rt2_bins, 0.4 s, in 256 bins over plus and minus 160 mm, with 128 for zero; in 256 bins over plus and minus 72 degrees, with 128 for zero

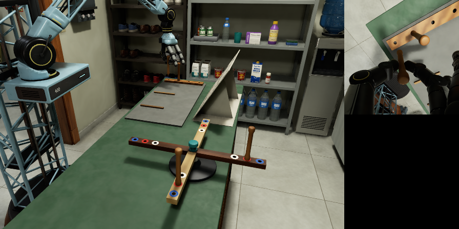R 516 606 154, 3 -3 -100, 81 -59 5, 8, tips 0 -17 175, 30 107 170, 0 14 177, -30 106 171. Base. Camera 883 -958 574, -19 87 -45, 98 21 0

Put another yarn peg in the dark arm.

0 137 57 140 128 128 128 255 128 128 128 128 121 132 128 128 128 128 124 130 128 128 128
